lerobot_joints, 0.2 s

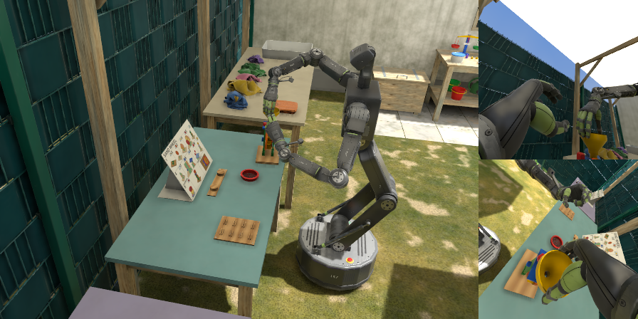R joints 114 31 -118 84 -39 55 122, 505 -79 294, 1 -4 -100, -1 100 -4, 95, tips 15 -10 124, 21 99 125, 4 101 125, -12 98 122, -28 95 107. L joints 7 40 -13 106 -9 38 99, 458 153 338, 26 -97 0, -48 -13 -87, 46, tips 15 -16 124, 24 -78 126, 6 -77 125, -10 -40 66, -22 -39 59. Torso joints 467. Base. Camera 208 2113 1282, 19 -83 -52, -97 -23 2
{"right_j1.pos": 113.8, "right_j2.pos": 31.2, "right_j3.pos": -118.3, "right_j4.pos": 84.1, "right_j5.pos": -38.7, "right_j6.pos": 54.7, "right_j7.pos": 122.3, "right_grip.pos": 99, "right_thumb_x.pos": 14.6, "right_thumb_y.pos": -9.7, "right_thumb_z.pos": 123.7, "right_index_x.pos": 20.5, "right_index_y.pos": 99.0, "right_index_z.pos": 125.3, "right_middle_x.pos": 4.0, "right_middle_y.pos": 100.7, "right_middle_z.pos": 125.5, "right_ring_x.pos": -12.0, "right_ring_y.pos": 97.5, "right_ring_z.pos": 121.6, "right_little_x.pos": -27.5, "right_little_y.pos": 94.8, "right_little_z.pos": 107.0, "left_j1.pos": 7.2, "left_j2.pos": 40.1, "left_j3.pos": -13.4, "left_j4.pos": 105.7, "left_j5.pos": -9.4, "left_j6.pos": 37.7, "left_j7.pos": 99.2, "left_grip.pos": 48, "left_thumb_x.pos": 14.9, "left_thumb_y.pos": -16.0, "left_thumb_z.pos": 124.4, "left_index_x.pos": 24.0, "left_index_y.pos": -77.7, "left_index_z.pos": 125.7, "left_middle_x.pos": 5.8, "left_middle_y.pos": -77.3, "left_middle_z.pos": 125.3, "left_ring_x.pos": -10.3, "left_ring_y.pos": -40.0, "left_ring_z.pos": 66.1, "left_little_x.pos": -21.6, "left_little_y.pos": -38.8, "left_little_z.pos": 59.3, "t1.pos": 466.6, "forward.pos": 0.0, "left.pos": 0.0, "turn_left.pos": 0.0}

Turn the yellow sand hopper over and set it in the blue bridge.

{"right_j1.pos": 113.5, "right_j2.pos": 31.0, "right_j3.pos": -118.3, "right_j4.pos": 83.8, "right_j5.pos": -38.7, "right_j6.pos": 54.6, "right_j7.pos": 122.1, "right_grip.pos": 83, "right_thumb_x.pos": 13.4, "right_thumb_y.pos": 14.5, "right_thumb_z.pos": 127.9, "right_index_x.pos": 19.1, "right_index_y.pos": 86.2, "right_index_z.pos": 127.2, "right_middle_x.pos": 4.9, "right_middle_y.pos": 91.1, "right_middle_z.pos": 126.1, "right_ring_x.pos": -11.4, "right_ring_y.pos": 93.7, "right_ring_z.pos": 121.5, "right_little_x.pos": -27.5, "right_little_y.pos": 95.1, "right_little_z.pos": 107.5, "left_j1.pos": 7.2, "left_j2.pos": 40.0, "left_j3.pos": -13.4, "left_j4.pos": 105.7, "left_j5.pos": -9.4, "left_j6.pos": 37.7, "left_j7.pos": 99.2, "left_grip.pos": 48, "left_thumb_x.pos": 14.8, "left_thumb_y.pos": -16.2, "left_thumb_z.pos": 124.4, "left_index_x.pos": 24.1, "left_index_y.pos": -77.6, "left_index_z.pos": 125.7, "left_middle_x.pos": 5.8, "left_middle_y.pos": -77.2, "left_middle_z.pos": 125.3, "left_ring_x.pos": -10.3, "left_ring_y.pos": -39.9, "left_ring_z.pos": 66.1, "left_little_x.pos": -20.7, "left_little_y.pos": -39.0, "left_little_z.pos": 58.8, "t1.pos": 466.6, "forward.pos": 0.0, "left.pos": 0.0, "turn_left.pos": 0.0}
